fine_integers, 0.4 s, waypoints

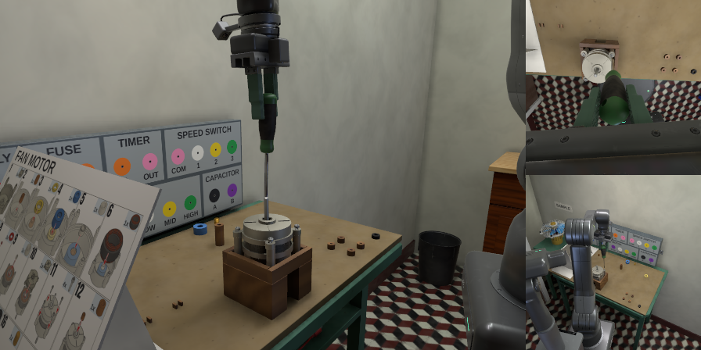R 512 26 335, -6 0 -100, -14 -99 1, 33. Base. Camera 243 608 381, 41 -88 -24, -91 -42 -1
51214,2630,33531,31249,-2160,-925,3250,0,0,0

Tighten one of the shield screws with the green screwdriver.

51260,2678,33089,31232,-1878,-945,2352,-6,-6,0
